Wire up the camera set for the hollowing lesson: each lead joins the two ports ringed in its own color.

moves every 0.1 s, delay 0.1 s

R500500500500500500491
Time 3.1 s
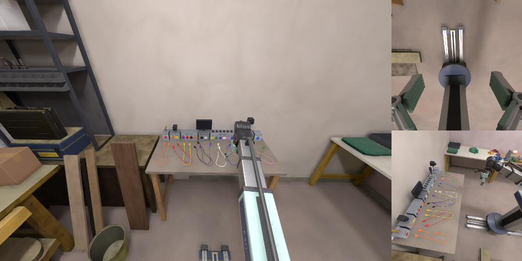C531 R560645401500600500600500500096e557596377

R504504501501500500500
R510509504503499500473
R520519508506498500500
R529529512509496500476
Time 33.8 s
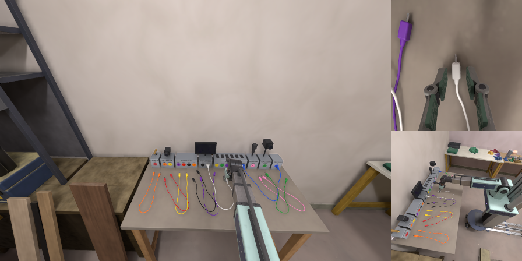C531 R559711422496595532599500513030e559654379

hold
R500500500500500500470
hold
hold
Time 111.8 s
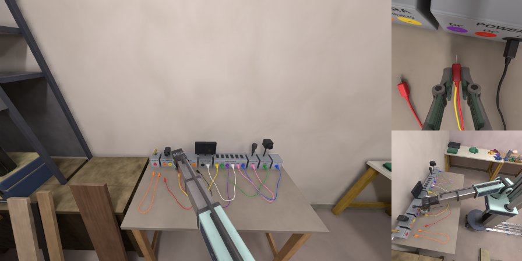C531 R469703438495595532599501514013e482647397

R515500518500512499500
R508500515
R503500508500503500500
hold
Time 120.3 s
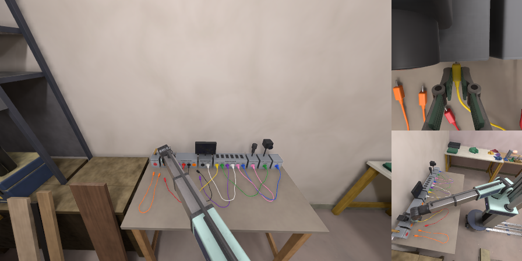C531 R446703447500595532600500500013e458647407

R500499516503500500500
R500500518
R500500518
hold
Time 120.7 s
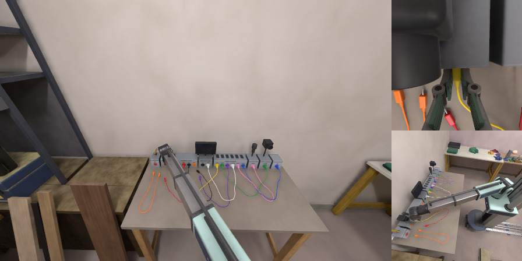C531 R446703450500595532600500500013e458648410

hold
R499500506503500500500
R499500499501500500500
R500500497
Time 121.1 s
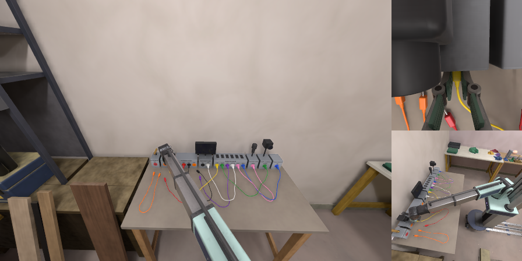C531 R446703450500595532600500500013e458647410

hold
hold
hold
R501499499500500500517
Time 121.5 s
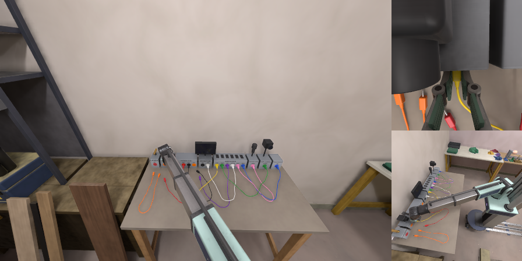C531 R446703449500594533600500500013e458647408

R500499500
hold
R500500500
hold
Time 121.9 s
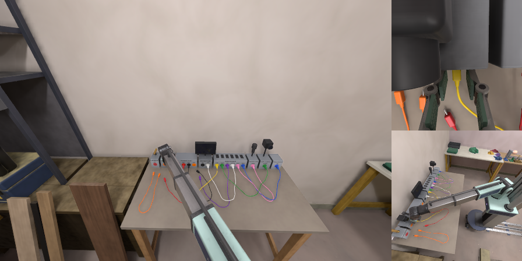C531 R446703449500594533600500500030e458647409

hold
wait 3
R500491498
R502483496500499500500
R513476493500495500500
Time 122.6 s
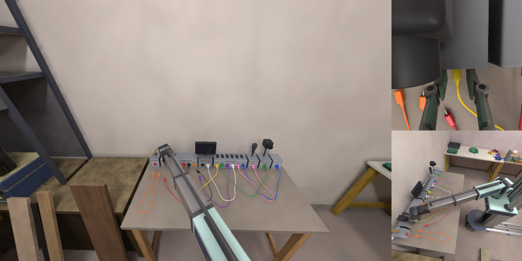C531 R446701449500594533600500500030e458647408

R527477492500490500500
R542484492500485500500
R551493492500481500500
R556501493500479500500
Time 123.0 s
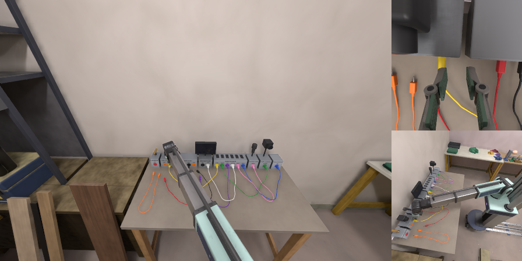C531 R456694446496594533599500513030e467640406

R557503494500479500500
R557503494500479500500
R557503494500479500500
R557503493500478499500
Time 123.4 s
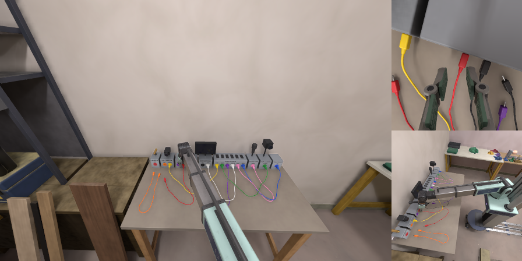C531 R476695444487594530593500537030e488640404

R557503493500478499500
R556503493500479500500
R553503494500480500500
R544502495500483500500
